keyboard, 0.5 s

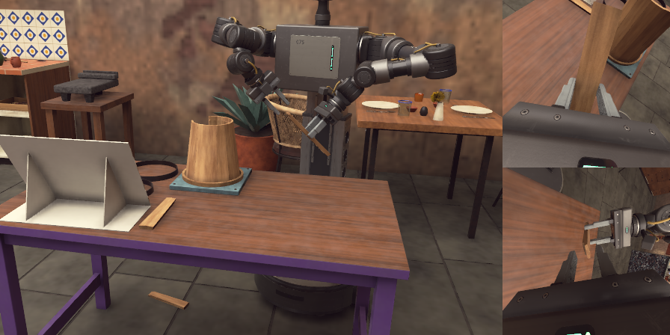R 109 323 1586, 68 72 18, 69 -70 20, 36. L 214 419 1605, -67 72 -17, -26 -1 97, 39. Base. Camera 1380, 1 33 95, 100 -2 0

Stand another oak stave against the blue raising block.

R> d3 f1 s2 i1 e1 L> a2 r2 k1 x39
